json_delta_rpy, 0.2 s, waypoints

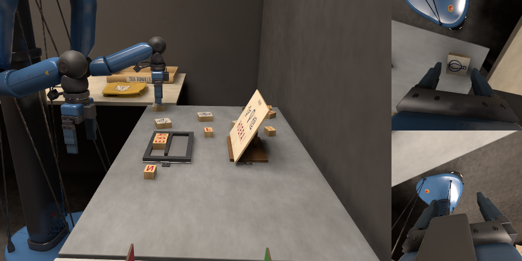R 255 -240 62, 0 0 -100, 0 -100 0, 94. L 304 305 54, 0 0 -100, -26 96 0, 71. Base. Camera 770 -1039 439, -20 91 -35, 98 22 1

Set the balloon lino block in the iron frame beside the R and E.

{"right": {"position": {"x": 0.1, "y": -0.3, "z": 0.1}}, "left": {"position": {"x": -0.9, "y": 0.3, "z": -6.2}}, "base": {"forward": 0.0, "left": -0.1, "turn_left": 0.0}}
